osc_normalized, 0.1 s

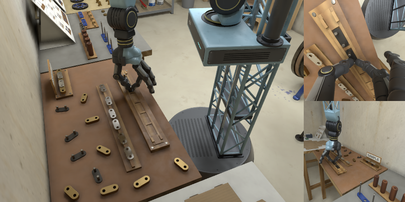R 449 158 46, -4 13 -99, -98 19 6, 2, tips 0 -13 175, 30 94 176, 0 12 178, -30 94 176. Camera 404 949 672, -4 -74 -67, -100 6 -1

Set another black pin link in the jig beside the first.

[0.000, 0.000, 0.000, 0.000, 0.000, 0.000, 1.00, 0.000, -0.045, 0.016, 0.000, 0.000, 0.000, 0.000, 0.073, 0.029, 0.000, 0.000, 0.000]
